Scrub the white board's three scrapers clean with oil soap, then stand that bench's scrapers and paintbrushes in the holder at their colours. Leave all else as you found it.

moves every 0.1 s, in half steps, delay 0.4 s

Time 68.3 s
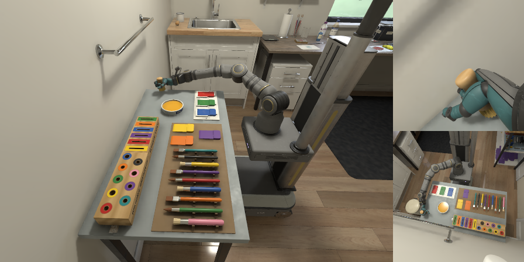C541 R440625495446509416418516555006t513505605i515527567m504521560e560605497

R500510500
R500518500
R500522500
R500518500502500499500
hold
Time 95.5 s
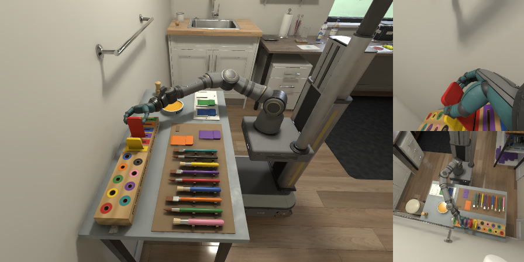C541 R444605390498508400400500502051t513508605i520572605m505572605e543598469

R502520499
R500528500
R500538500
R498544501
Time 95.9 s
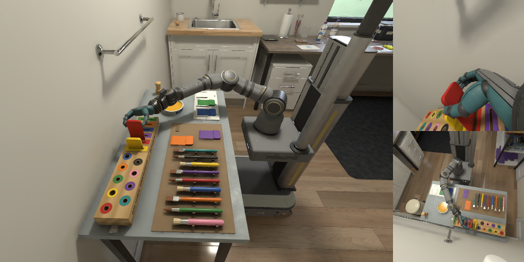C541 R444607388498510400400499502051t513508605i520572605m505572605e542600467

R501542502
R501536502
R501522502
hold
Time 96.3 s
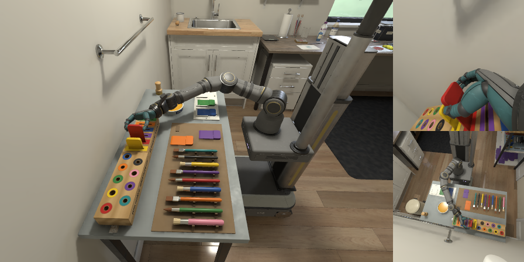C541 R444614387498510401400499502051t513508605i520572605m505572605e541604468

hold
hold
Rt500509499i500496500m500495499
Rt499500500i500499500m500499500
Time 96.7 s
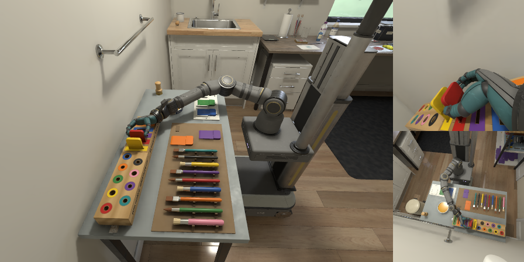C541 R444619387498510401400499502051t513508605i520572605m505572605e541607469

Rt500499500i500501500m500501500
Rt500499500i500502500m500502500
Rt501499500i500503500m500503500
Rt501498500i500503500m500503500
Rt500494500i500506500m500506500
Ri500504500m500504500
Rm500503500
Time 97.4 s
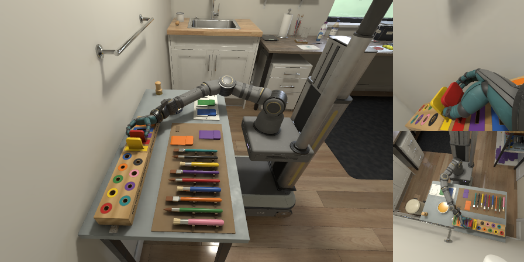C541 R444619387498510401400499502056t513506604i520574605m505574605e541607469

hold
R508496512501500502500
R520490535503498505500
R534486549508492509500
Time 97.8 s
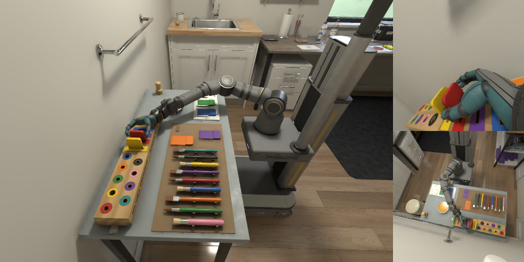C541 R444619387498510401400499502066t513500605i520579605m505579605e541607469

R544486545517482515500
R551488534523476521500
R553490527525474524500
R556490523525474524500
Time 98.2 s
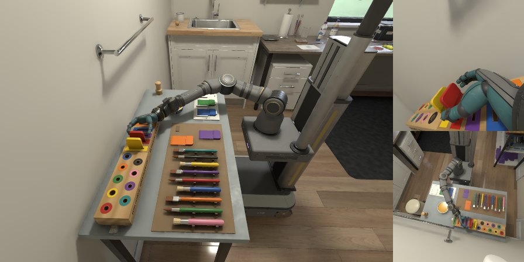C541 R447617392499512401400496500066t512500605i520579605m505579605e543605474

R555492519525474524500
R556494516527474523500
R558494515527474523500
R558494515525474524500e524474518
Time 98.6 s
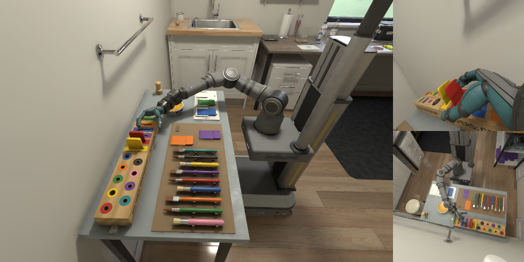C541 R458616398511528405403483484066t513500605i520579605m505579605e548599480

R558494512525474524500e523476516
R557494511525474524500
R559496510527474523500
R560496508527474523500
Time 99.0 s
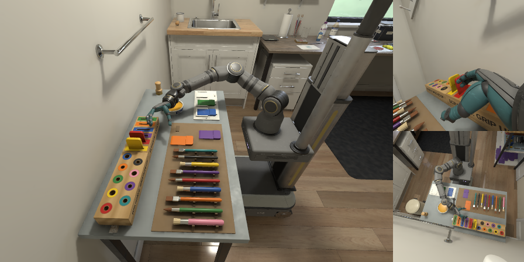C541 R468616401520546414411473465066t513500605i520579605m505579605e552594483

R560498508525472524500
R559498507525472524500
R559498507525474524500
R560500504527474523500
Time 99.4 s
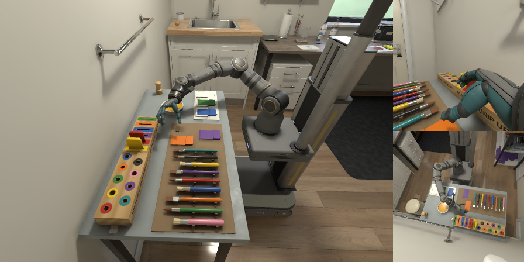C541 R478615403524561425421467448066t513500605i520579605m505579605e556590485

R563500505527474523500
R562502503527474523500
R562504503525474524500
R562504503525474524500
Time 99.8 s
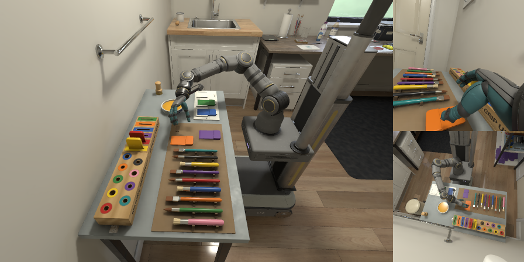C541 R491616405525578443439467428066t513500605i520579605m505579605e563582486

R562506503525474524500
R562506503527474523500
R562510503526474521500
R562512503526474521500
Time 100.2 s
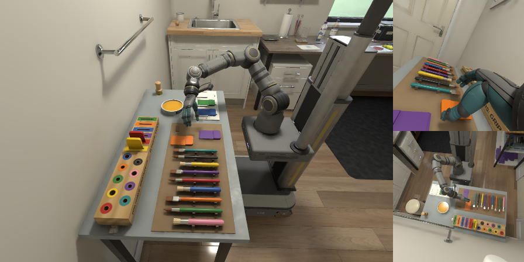C541 R502617406519590461457472414066t513500605i520579605m505579605e570575486

R560514501525474524500
R559516500525474524500
R558522501525474524500
R550528501522478519500
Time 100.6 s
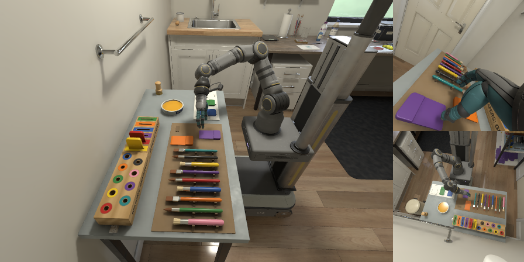C541 R512619407511597477474480406066t513500605i520579605m505579605e576571485

R539536501517484515500
R524532501511490510500
hold
hold
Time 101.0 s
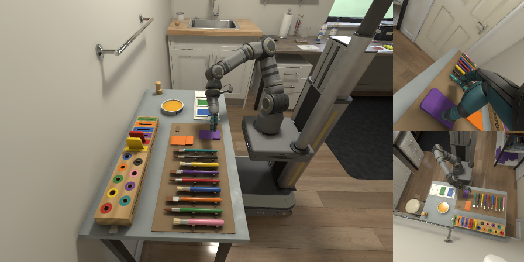C541 R524623408496600495493495400066t513500605i520579605m505579605e586565484

hold
hold
hold
R500500500
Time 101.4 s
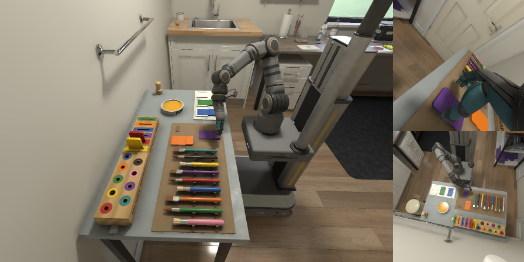C541 R527627408492600500498500400066t513500605i520579605m505579605e587565484

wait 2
R497524499
R497544499
R498552501
R500544500
R500526500
R500512500
hold
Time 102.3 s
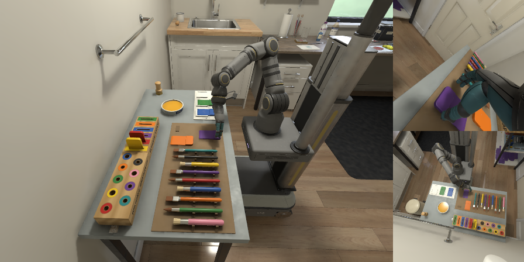C541 R527631408492600500498500400066t513500605i520579605m505579605e586565483

hold
Rt500503500i500496500m500497500
Rt500508500i500494500m500492500
Rt500510500m500489500
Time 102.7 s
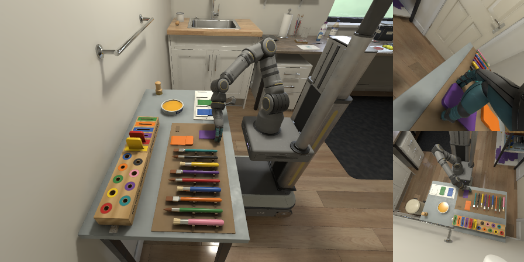C541 R527637408492600500498499400067t512500605i520579605m505579605e584566484

Rt500505500i500493500m500495500
Rt500505500i500493500m500496500
Rt501500500m500501500
Rt501503501i500498501m500498500
Rt501510500i500496500m500495499
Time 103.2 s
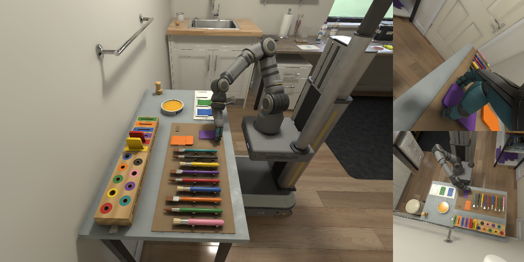C541 R527637408492600500498499400056t512504604i520575605m505571605e584566484

R499502503t501517499i500493500m500492498
Rt501518499i500492500m500491499
Rt501518498i500492500m500491499
Rm500490499
hold
R500500500
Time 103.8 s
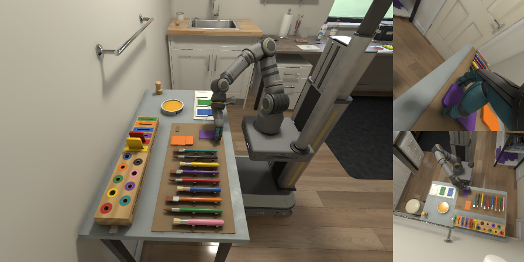C541 R527637408492600500498499400052t513506605i520571605m505570605e584566484

R501494502
R506484501
R506470501
R500454500497504495500
R492442503491508489500
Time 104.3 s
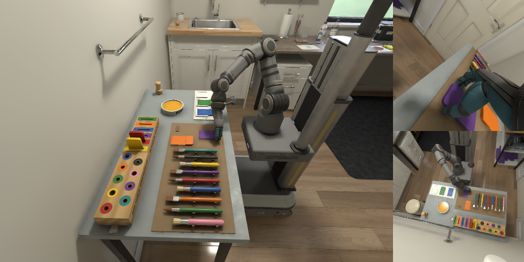C541 R527637408492600500498499400051t513507605i520571605m505571605e584566484

R479438504485516484500
R467440505477520479500
R456448505475524476500
R448454508475526476500
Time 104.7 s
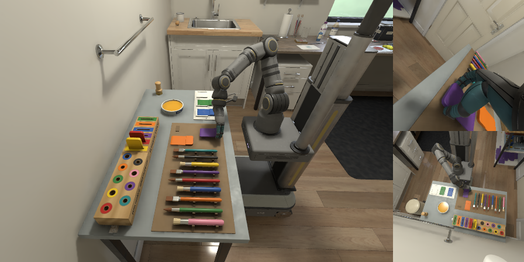C541 R528632408493600499497499400051t513507605i520571605m506571606e586566484

R443460508475526476500
R441464508475526476500
R438470507475524476500
R438472507475526476500
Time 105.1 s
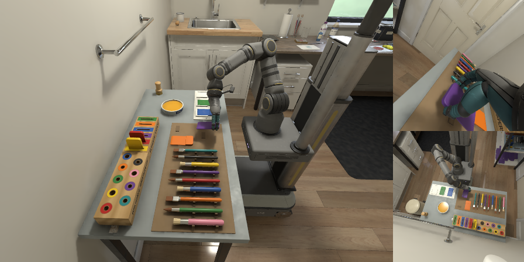C541 R523621408504599487485488402051t513507605i520571605m506571606e585568486

R437476505473526477500
R437478505473526477500
R434480505475524476500
R434482505475524476500
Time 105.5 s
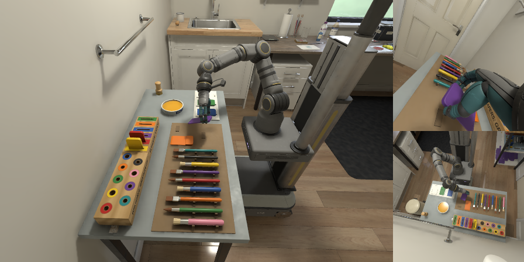C541 R512614409516594470466477409051t513507605i520571605m506570606e578571487

R434484505475526476500
R436486504475526476500
R436488504475526476500
R435488502475526476500
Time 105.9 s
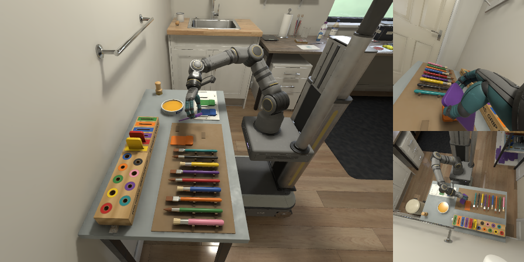C541 R499609409525582449446469422051t513507605i520571605m506570606e569577487

R435490502473526477500
R433492500473526477500
R433494500475526476500
R435494499475526476500
